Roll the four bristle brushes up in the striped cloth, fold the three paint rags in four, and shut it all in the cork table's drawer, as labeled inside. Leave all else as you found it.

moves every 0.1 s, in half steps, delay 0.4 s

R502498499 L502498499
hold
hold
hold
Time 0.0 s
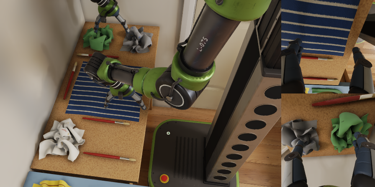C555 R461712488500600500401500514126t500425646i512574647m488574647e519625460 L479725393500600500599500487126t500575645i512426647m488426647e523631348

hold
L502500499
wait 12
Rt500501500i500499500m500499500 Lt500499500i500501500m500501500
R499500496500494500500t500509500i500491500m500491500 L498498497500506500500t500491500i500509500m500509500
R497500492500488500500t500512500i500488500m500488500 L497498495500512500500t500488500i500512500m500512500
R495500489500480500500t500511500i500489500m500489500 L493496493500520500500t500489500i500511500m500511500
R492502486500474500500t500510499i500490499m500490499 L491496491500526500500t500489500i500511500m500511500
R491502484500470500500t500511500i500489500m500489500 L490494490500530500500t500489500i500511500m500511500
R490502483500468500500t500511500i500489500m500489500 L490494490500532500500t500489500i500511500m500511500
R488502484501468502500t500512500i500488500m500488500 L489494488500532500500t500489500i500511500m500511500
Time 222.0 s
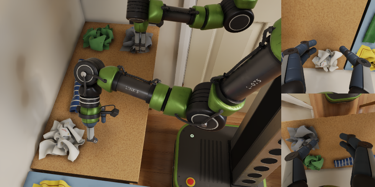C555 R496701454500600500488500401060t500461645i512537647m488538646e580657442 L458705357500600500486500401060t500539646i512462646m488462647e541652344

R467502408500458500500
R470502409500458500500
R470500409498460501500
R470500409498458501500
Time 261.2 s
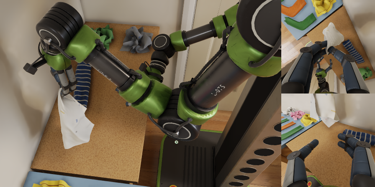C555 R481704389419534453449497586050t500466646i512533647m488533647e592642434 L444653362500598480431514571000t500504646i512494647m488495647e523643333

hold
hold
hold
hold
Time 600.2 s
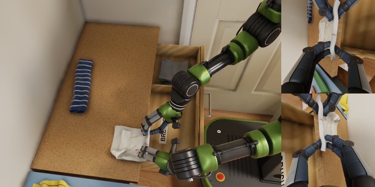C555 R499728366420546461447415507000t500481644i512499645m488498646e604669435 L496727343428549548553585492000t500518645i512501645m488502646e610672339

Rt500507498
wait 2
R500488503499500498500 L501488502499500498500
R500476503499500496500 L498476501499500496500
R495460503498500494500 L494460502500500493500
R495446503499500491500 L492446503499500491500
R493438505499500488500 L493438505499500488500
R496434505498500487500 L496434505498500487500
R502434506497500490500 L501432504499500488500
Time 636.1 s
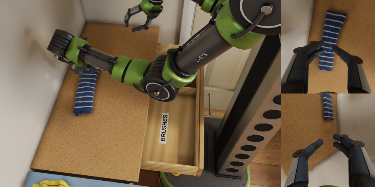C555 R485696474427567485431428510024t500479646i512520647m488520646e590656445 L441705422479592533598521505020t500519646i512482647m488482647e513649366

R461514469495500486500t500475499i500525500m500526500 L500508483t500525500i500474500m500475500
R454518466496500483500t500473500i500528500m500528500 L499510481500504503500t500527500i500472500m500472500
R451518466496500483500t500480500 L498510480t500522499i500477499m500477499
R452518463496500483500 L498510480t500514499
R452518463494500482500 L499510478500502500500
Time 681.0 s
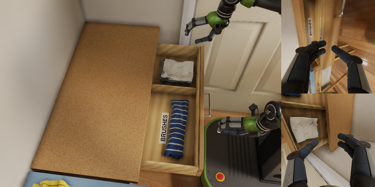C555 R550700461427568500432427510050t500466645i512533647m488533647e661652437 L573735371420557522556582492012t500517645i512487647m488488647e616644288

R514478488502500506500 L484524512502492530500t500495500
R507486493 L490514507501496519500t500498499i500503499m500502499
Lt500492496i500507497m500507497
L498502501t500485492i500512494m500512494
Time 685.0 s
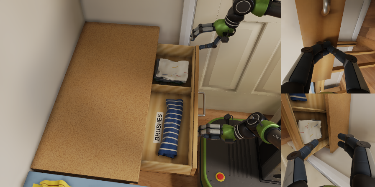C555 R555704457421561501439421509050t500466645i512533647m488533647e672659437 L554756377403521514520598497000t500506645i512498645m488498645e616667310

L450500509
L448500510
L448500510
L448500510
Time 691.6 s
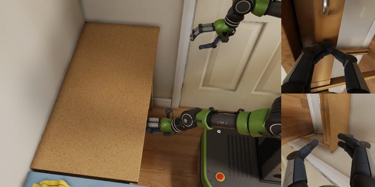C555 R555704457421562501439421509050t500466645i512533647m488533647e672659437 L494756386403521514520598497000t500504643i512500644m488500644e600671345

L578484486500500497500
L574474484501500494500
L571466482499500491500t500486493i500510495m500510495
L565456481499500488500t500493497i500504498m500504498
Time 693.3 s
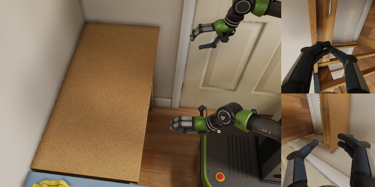C555 R555704457421562501439421509050t500466645i512533647m488533647e672659437 L527744379406531513531595496000t500506644i512497646m488498645e629668321

L520436466498504484500i500477499
L522434465500504483500t500510499
L521432463500504483500
L521432463500504483500
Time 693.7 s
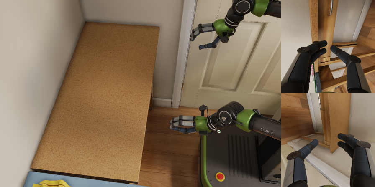C555 R555704457421562501439421509050t500466645i512533647m488533647e672659437 L527741377407533514533594496018t500519646i512484648m488484648e632667320

L521432463500504483500m500500499
L521432463500504483500m500501500
L519432464500504483500
L519432464500506483500
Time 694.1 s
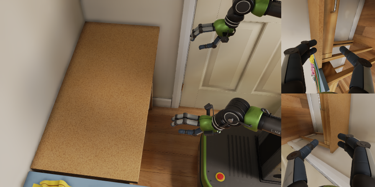C555 R555704457421562501439421509050t500466645i512533647m488533647e672659437 L531731371411542516542591494060t500539645i512462647m488462647e641664319

L519432464500506483500
L519434464500504483500
L518442470500504486500
L514454475499502488500
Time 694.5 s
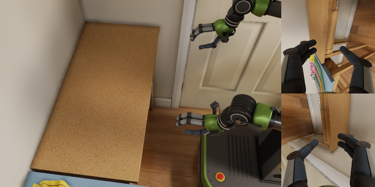C555 R555704457421562501439421509050t500466645i512533647m488533647e672659437 L534720365416551518551586493061t500539645i512462647m488462646e649661321

L508472484500502493500
hold
hold
hold
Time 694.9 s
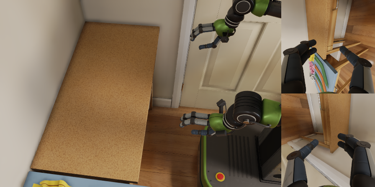C555 R555704457421562501439421509050t500466645i512533647m488533647e672659437 L538710360422559521558581492060t500539645i512462647m488462647e654660327

hold
hold
hold
hold
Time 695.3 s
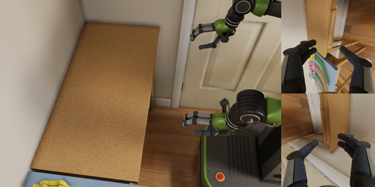C555 R555704457421562501439421509050t500466645i512533647m488533647e672659437 L539707358424561522561579491060t500539645i512462647m488462647e655660330

hold
hold
hold
hold
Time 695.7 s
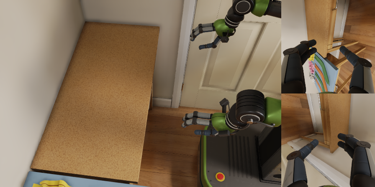C555 R555704457421562501439421509050t500466645i512533647m488533647e672659437 L539707358424561521561579491060t500539645i512462647m488462647e655660330

hold
hold
hold
hold
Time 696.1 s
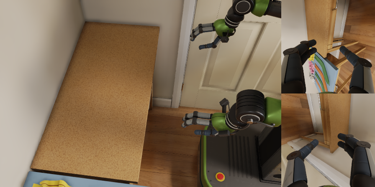C555 R555704457421562501439421509050t500466645i512533647m488533647e672659437 L539707358424561521561579491060t500539645i512462647m488462647e655660330

done
